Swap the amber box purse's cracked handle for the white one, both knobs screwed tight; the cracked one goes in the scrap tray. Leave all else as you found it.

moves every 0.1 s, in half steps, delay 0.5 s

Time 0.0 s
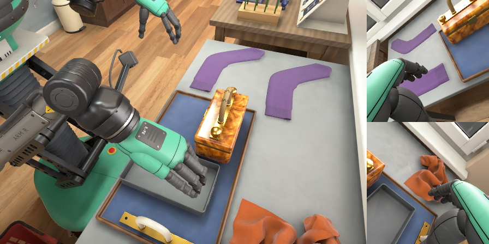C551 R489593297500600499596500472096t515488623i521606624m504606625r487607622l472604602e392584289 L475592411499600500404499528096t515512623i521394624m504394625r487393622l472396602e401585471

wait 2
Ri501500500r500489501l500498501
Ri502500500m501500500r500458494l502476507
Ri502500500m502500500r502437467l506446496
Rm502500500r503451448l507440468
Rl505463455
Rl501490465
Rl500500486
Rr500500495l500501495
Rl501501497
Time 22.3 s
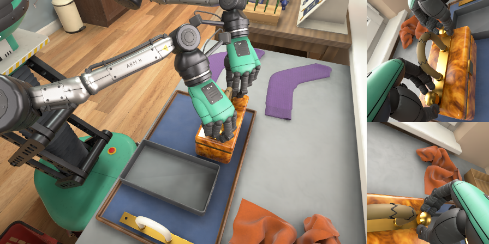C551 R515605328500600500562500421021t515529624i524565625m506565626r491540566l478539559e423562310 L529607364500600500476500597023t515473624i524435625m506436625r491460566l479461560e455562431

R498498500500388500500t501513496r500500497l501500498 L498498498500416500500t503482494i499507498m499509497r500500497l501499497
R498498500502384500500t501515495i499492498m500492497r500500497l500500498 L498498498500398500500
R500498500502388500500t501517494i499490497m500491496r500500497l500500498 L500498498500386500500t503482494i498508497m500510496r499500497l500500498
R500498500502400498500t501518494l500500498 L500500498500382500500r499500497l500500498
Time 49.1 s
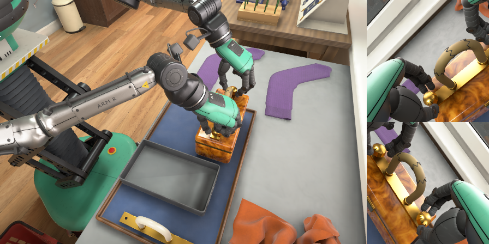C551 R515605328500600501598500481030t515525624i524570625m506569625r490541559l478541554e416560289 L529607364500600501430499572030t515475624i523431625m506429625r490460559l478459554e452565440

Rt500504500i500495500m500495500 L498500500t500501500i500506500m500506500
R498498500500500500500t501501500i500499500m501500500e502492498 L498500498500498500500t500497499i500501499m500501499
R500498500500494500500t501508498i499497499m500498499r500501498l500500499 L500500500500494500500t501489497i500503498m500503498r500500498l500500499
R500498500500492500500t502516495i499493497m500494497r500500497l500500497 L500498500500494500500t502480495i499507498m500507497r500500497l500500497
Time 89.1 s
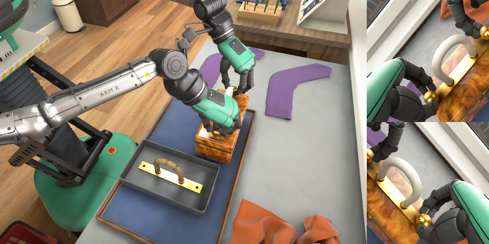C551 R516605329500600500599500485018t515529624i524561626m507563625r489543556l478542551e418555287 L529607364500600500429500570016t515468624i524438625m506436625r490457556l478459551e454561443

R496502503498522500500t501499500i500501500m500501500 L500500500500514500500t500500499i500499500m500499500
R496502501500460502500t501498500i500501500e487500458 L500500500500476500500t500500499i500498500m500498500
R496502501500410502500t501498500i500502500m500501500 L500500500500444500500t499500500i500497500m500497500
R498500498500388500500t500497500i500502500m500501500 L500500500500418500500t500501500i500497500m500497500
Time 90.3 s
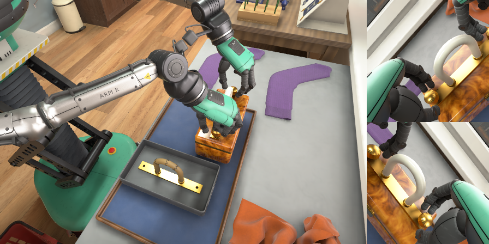C551 R515605329499600499597501524031t514523625i524570626m507570625r490541560l478540555e417553285 L529607364499600499405499533031t515476624i524431626m506430625r490459560l478460554e453563440

R500498502502502500500t500505498i499498499m499499499r500500499l500500499 L498500502502504500500t500501500m500501500
R500500500500506500500t501511496i499496498m499498498r500500497l500500497 L498500500500506500500t500493498i499505498m500503498r500500499l500500499
R500500500500510500500t502513496i499496498m500497498l501500497 L498500500500514500500t501485495i499509497m500507496r500500497l500500497
R500498500500526500500t502515496i499494498m500495498r500500497 L500500500500546502500t501483495m500508497l501500497
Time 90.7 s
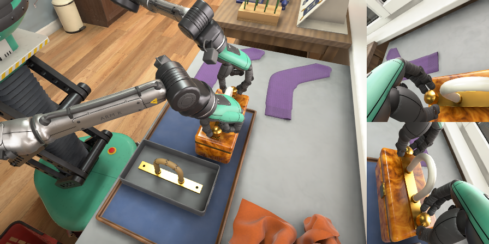C551 R515605329500600500587501550021t515528625i524564626m507565625r490541566l479539560e417553285 L530606364500600499401500489022t515472624i524436626m506434625r490460566l479461559e453565431

R500496502500548500500t503518494i499492497m500493497r500500497l501501498 L500498500502582500500t501488497i499507498m500506498r500500497
R500498502500574500500t503519493i499491497m499492497l501500498 L500498502500604500500t501487496m500507498r500500497l501499498
R500498502500592500500r500500497l500500498e508500515 L498498502500612500500t501484495i498508498m499508497l500500498
R500498502500606500500t504519494i498490497m500491497l500500498 L500498502498612500500t501481494i498509497m499509497r500500497l500500498
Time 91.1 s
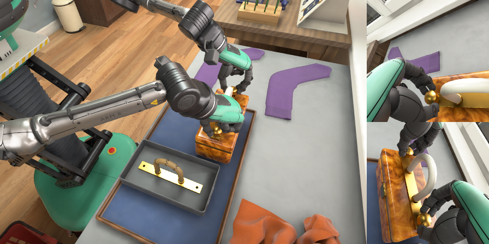C551 R515605329500600500589500546018t514530624i524562625m506564624r490540563l479539557e417553285 L529607364500600500400500496018t516469623i524438625m506436624r490459564l478461558e453565431

R500496502500614500500r500501497l500500498 L500498500498608500500t501482494i498510497l500500498
R500496502498616500500 L500498500498594500500r500499497l500499498
R500498500498612500500t503515496i498492498m500493498r500500498l500500499e544492596 L500498498498576498500t500485496i499508498m500507498r500500498
R498496500498578500500t501506498i499497499m500498499r500499500 L500498498498548500500t500494498i500503499m500502499r500500501l501500500
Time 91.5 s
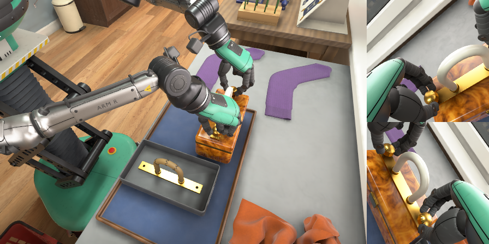C551 R515605329499600501600501495017t513532623i524562625m506564624r490540560l479540555e417554285 L529607364500600501421499562017t516469624i524438625m506436625r490460561l479460555e453563441

R498496500498534500500t500500499i500501500m500501500r500499501l500500501 Lt500500499i500499500m500499500l500501501
R498498500498470500500t501499500i500502500m500501500 L500498498500484500500t500501500i500498500m500498500
R500498500498418500500t501499500i500502500m500501500 L498498500500450500500t500501500i500498500m500498500
R498500498500390500500t500498500i500502500m500502500e461502407 L498500500500422500500t500501500i500497500m500497500
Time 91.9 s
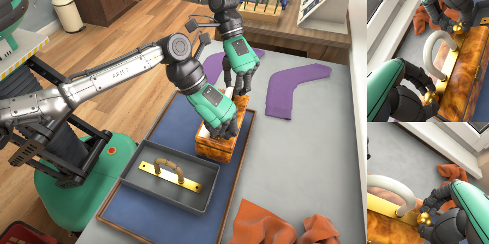C551 R516605329500600501574501433017t513531624i524562625m507564624r490541558l479540553e424554300 L529607364500600501465500594017t516470624i523438625m505437625r490459558l479459553e456559437

R498500498500384502500t500495500i500505500m500505500r500500501 L498500500500406500500t500504500i500494500m500495500r500500501l500500501
R498500498500386500500t500494500i500506500m500505500r500500502l500500503 L500500500500394500500t500505500i500494500m500495500r500500502l500500503e483526507
R498500498500390500500t501498500i500502500m500500501l500500504 L500500500500386500500t499501500i500498500m501499500
R500498498502406498500r500500502 L500500500500382500500r500500502l500500503
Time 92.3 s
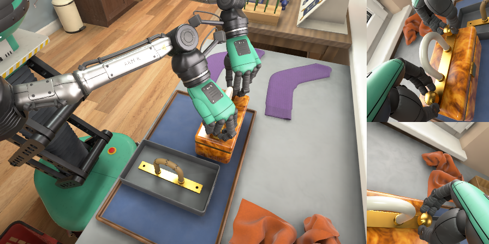C551 R516605329500600500586500448022t514528624i524564625m506566625r490540559l478540554e423554297 L529607364500600500454500589022t516472624i524436625m505434625r490459560l478460554e456560438

R502498498502422498500i500499500m500499500r500500505l501500503 L500498498500386498500t499499500m501501500r500500504l501500503
R500500498502450500500t501504501i500496501m500495500 L500498498502418498500t500496500i500504500m500504500r500500504
R500500500502474500500m500494500 L500498500502458500500i500504500m500504500
Rt500504500i500495500 Li500505500m500504500
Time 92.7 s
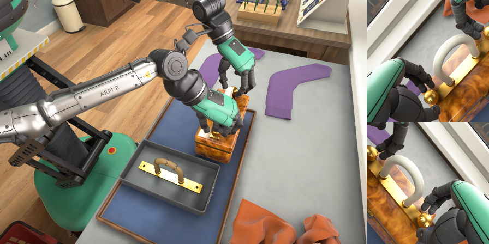C551 R515605329499600499598501522030t514524624i524569625m507569625r490540561l478539557e417553285 L529607364499600500407499536030t516475624i524431625m506431625r490459562l478460557e453564440

R500500502500502500500m500499499 L500500502502502500500t500498500m500499500
R498498500500506500500t501509497i499495498m500497498r500500499l500500499 L498500500502506500500t500498501i499500500m500499500
R498498500500508500500t501513497i499494498m500495498r500500497l500500497 L498500500500510500500t499500500i500502500m500501500
R500498500500522500500t502513497i499494498m499494498 L498500500500538500500t500494499i499505499m500505499r500500498l500500499
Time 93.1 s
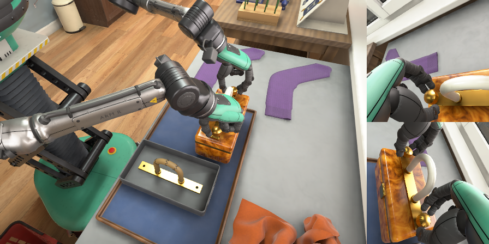C551 R515605329500600500586500550022t515527625i524565626m506564626r490540566l479539559e417553285 L530607364500600499401500489022t515472624i524435625m506434625r490460566l479461559e453566430

R500498502500544500500t502514496i499493498m499493497r500500497l501500497 L500500500500576500500t501493497m500506498r500500497l500500497
R500498502500568500500r500500497l501501498 L498498500500602500500t501493498i499505498
R498498502500588500500t502515496i499493498l501501498e508500511 L498498500500612500500t500491497i499506498m500505498r500500497l501500497
R500498502500602500500t502517495i499492498m500492497r500500497l500500498 L498498500500612500500t500488497i499507498m500506498r500500497
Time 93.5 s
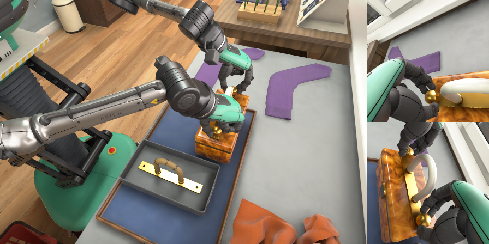C551 R515605329500600500588500548019t514529624i524562625m507563625r490540564l479539558e417553284 L529607364500600500400500492021t515470624i524435626m506434625r490460566l479461559e453566431

R500498502500612500500t503519494i498491497m500491497l500500498 L500498500498610500500t500486496i499508498m500507498l501499498
R500498502500618500500t503520493r500501497l500500498e539500581 L500498500498598500500t501484495i499509497m499508497r500500497l500500498
R500498502498616500500t503518494i499492497m500492496 L500498498498582500500m499507497l500500498
R500498502498586500500t501508498i500496499m500496499r499500500 L500498498498554500500t500493498i499503499m500503499r500500499l500500499
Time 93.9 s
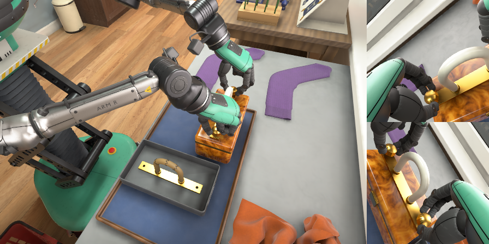C551 R515605329499600500600501508017t514530624i524562625m506562625r490540561l479540555e417553285 L529607364500600501414499551018t516469624i523437625m506436625r490460563l479460556e452565440

R498498502498544500500t500499500i501500500m500501500r500499501l500500501 L500498498498526500500t500501500i500499500m501499500r500500502l500500501
R498498502498482500500i500501500 L500496498500490500500i500498500m501498500r500500502
R498498502500426500500t501498500i500502500m500501500r500500501e477502431 L500498500500456500500t500501500i500498500m500497500
R498500500500392500500t501498500i499502500m500501499 L498500500500426500500t500501500i500497500m500497500
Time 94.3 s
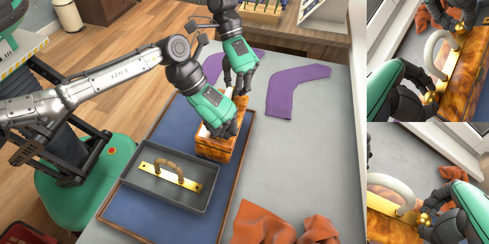C551 R515605329500600501576501435017t514530624i523562625m506562625r491540558l479540552e424553298 L529607364500600501464499593017t515469624i524438625m506437624r491460559l479460553e456560437

R498500498500382500500t500496500i500504500m500503499 L498498500500406500500t500503499i500496500m500496500
R498500500500384500500t500494500i500507500m500507500r500500503l500500502 L498500498500394500500t500505500i500494500m500495500r500500502l500500502e479532509
R500498498500390500500t500499500i500503500m500503500r500500504l500500503 L500500500500388498500t500501500i500498500m500499500r500500503l500500503
R500498498502404500500t501501500i500501500l500500503 L500500498500386498500t500500501m500500501r499499503
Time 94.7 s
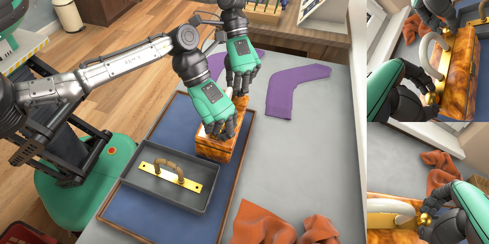C551 R516605329500600500578500437021t514528624i524563625m506565625r490540559l479540553e424553298 L530607364500600500462499593021t515472624i523436625m507435624r491460561l479460554e456560437

R502498498502420500500t501501500i500501500m500500501r500501505l501499504 L502498500500386498500t500501501i500499501m500499501r499500504l500501503
R502498498502446500500t501505500i500496500m500496500 L500500500500410500500t500496500i500504500m500504500
R500500500502470500500m500496500 L500498500502450500500t500495500m500505500
Rm500495500l500500501 Lt500495500i500506500m500505500
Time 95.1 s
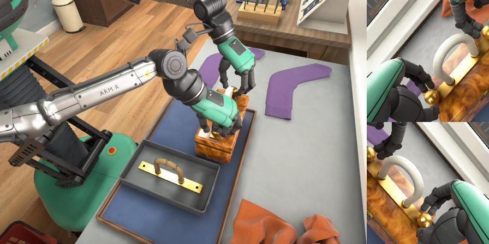C551 R515605329499600499599501511031t514523624i524569625m506570625r490540561l478540555e417553285 L529607364499600500412499548030t515476624i523431625m506430625r491460563l479460556e452565440

Rt500499500i500501500m500501500 Lt499500500i501500500m499500500
Rt500505499i500499500m500499500r500500499l500500499 Lt500494498i500502499m500503498r500500499
Rt501512497i499495499m500496498r500500497l500500497 Lt501486496i499506498m500506497r500500497l501499498
Rt502520494i499490497m500491496 Lt502480493i498509497m500509496
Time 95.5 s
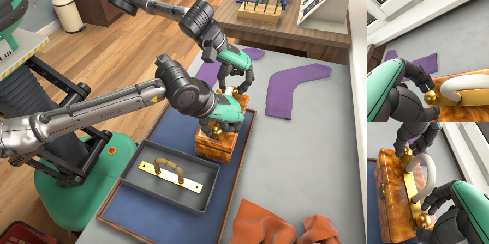C551 R515605329500600500586500550023t515528624i524565625m506566625r490540566l479539559e418552285 L530606364500600499401500489022t515472624i523435625m506435625r490460566l478461559e452568429

Rt502519494m500491497r500500497l501500497 Lr500500497l501499497
R500498502500514500500t501519494i499491498r500500497 L500500500500524500500i499509497m499509497r500500497
R500498502500540500500l501501498 L500500500500568500500t501486496i499508498m500508498r500500497l500500498
R500498502500568500500m499491497r500500497l500500498e499494492 L500500502500602500500t501489497i499506499m500506498r500500497l500500498
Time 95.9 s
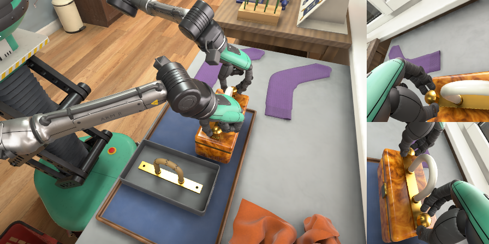C551 R515605329500600500586500550020t515530624i524564625m506565625r490540565l479539558e417552285 L529607364500600500401500489019t515470624i524436625m506435624r490460565l478461559e452567429

R500498502500586500500l500500498 L498498502500614500500t501487496m500507498r500500497l500500498
R500498502500600500500t504518494i498492497r500500497l500500498 L498500500500614500500t500483495i499508498m500509497r500499497l500499498
R500498500500610500500 L500500498498612500500t500482494i499510497r500499497l500499498
R500498500500616500500e536502575 L500500498498602500500l500499498
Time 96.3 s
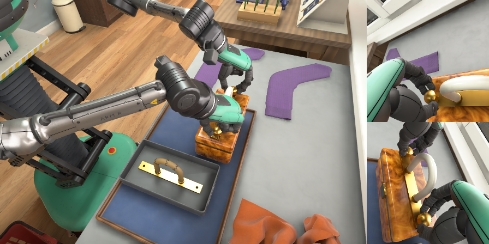C551 R515605329499600500592501540017t514531624i524562625m506564625r491540561l479540555e417552284 L530607364500600501400500508017t515469623i524437624m506436624r490460562l479460555e452567433

R502498500498618500500m500491496r499501498l500501499 L500498498498586500500i498508497r500499498
R500498500498598500500t502510497i499495499m500495498r500501499 L500498498498562500500t500490497i499504499m500505498r500499500
R498498500498558500500t500501500i500499500m500499500r500500501l500500501 L500500498498536500500t500499500i500501500m500501500r500500501l500500501
R498498500498502500500t500499500i500501500m500501500l500499501 L498498498500502500500t500501500i500499500m500499500
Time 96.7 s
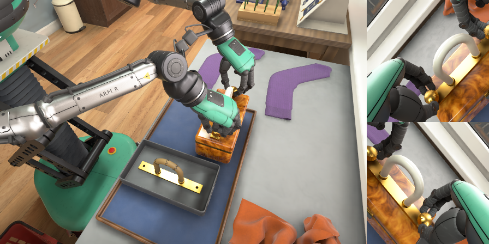C551 R515605329500600501597501476017t514531624i524562625m506564625r491540558l479540553e419553288 L529607365500600501434499575017t516469624i524437625m506436625r490459558l478459553e453564440

R498498500500442502500t500498500i500501500m500501500e483500444 L498498498500466500500t500501500i500498500m500498500
R498500500500400502500t500498500i500502500m500502500 L498500500500434500500t500501500i500497500m500497500
R498500500500382500500t500498500i500503500m500502500 L500500502500410500500t500501500i500497500m500497500
R498498500500382500500t500494500i500506500m500505500r500500502l501500502e464494425 L500500500500396500500t500505500i500495500m500495500r500500502l500500502
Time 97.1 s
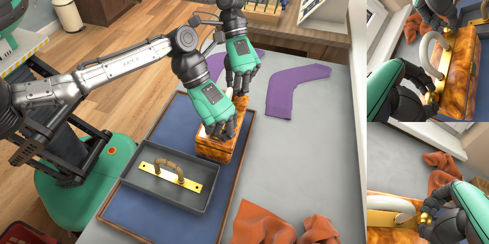C551 R516605329501600500563500422019t514530624i524563625m506565625r490541558l479540552e426553304 L530607364500600500475500597019t516471624i524437625m506436625r490459557l478459552e456559434

R498498498502390500500i500506500l501499504 L500500498500390500500i500495500l500500503
R500498498502400500500t501499500i500501500m501500500 L500500500500388498500t499502500i500499500m500500501r500501506l501502505
R502498498502416498500i500499500r500500502 L500498500500386498500m500502500l501501503
R502496498502436498500t501505500i500496500m501496500r500500505l500500504 L500498500500400500500t499495500i500503500m500504500r500500505l501502504
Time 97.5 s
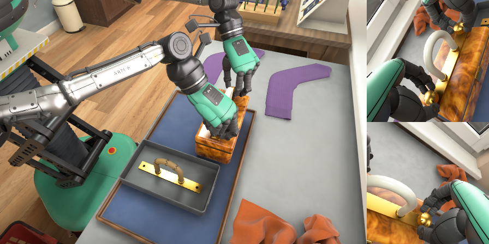C551 R515605329499600500594500467023t514528624i524565625m505567625r490540559l478540553e420553291 L529607364499600500440499580023t516472624i524434625m506433625r490459558l478459552e454563440

R500498500502462500500i500495500m500495500 L500498498502438500500i500504500m500505500
Rt500504500i500495500m500495500 L500498500502474500500t500496500m500505500
Rt500499500i500499500m500499500 L498500502502496500500t500497500i500504500m500504500
R500500500500504500500t500505499i500498499m500498499l500500499 L500500502502504500500t500499500i500499500m500501499
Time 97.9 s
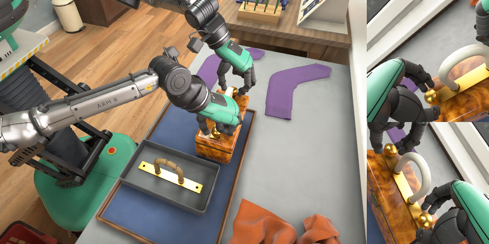C551 R515605329499600499594501535029t515525624i524569625m506569625r491540561l479539556e417552284 L529607364500600499401500517029t515475624i524431625m506431625r490460563l478460557e452567436

R500500500500506500500t501514496i499495498m499495497r499500497l500500497 L500500502502506500500t501494498i499502499m500503498r500500499l500499499
R500500500500514500500t502521493i499492497m499492496l501500497 L500500500500520500500t501488496i499505498m500506497r500500497l501500497
R500498500500534500500t502519494r500500497 L500500500500556502500t501490497i499505499m500505498l501500497
R500498502500556500500i499492498m500490497r500500497l501501497 L498498500500592502500t501489497i499505499m500506498r500500497l501500497e502488561
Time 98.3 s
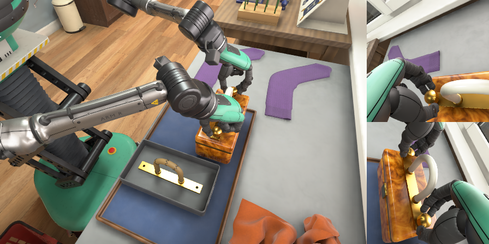C551 R515605329500600500587500550022t515527624i524564625m506565625r491540566l479539560e418552285 L529607364500600499401500490020t515471624i524435625m506436626r490460566l479461560e452567429

R501498504500578500500t502516495i499493498m500491497 L498498500500610500500t501488497i499506499r500500497l501500497
R501498504500594500500t502517495r500500497l500500498e514498522 L498498500500612500500t500485495i499507498m500508497
R498498502500608500500m500490496r500501497l500500498 L500498500498610500500t500484495i499509498m499509497r500500497l500500498
R500498502500616500500l500500498 L500498500498604500500i499509497l500500498
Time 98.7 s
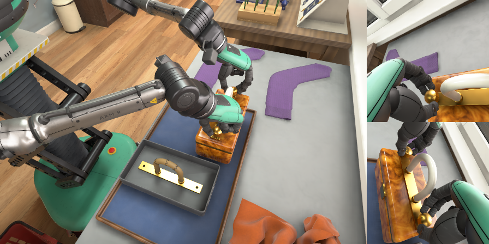C551 R515605329499600500592501540017t515531623i524562624m506564624r490540563l479539557e417552284 L530607364500600500400500507018t515469623i523435625m506436624r490460563l479461557e452567433

R500500502500618500500t502519494i498492498m500489496r500501498l500501498 L500498498498590498500r500499497l500499498
R500498502498604500500t501513497i499495499m499493498e540492595 L498498498498570500500t500489497i499505499m500505498r500500499
R498498502498566500500t500503500i500499500m500498500r500500501l500500501 L498498498498540500500t500497499i500501500m500501499r500500501l500500501
R498498500498516500500t501499500i500501500m500501500 L498498498500510500500t500501500i500499500m500499500
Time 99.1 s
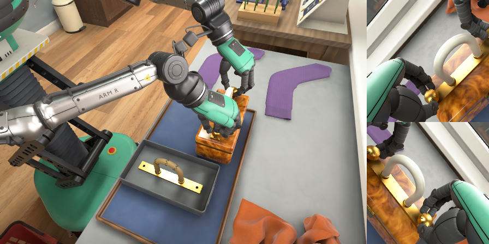C551 R515605329500600501596501470017t515531624i524561624m506564625r490541559l479540553e419552287 L529607364499600501438499579017t516468624i523436625m506437625r490460560l479461554e453563440

R496500501498452502500t501499499i500502499 L498498500500472500500t500501500i500498500m500498500
R498500500498406502500t501498499i500502499m500501499 L498498500500440500500t500501500i500497500m500498500
R498500498500384500500t500498500i500503500m500502499e459500407 L500500500500414500500t500501500i500497500m500497500
R498500500502382500500t500494501i500506501m500505500r500499502l500500501 L500500500500400500500t500505500i500495500m501495500r500500502l500500502
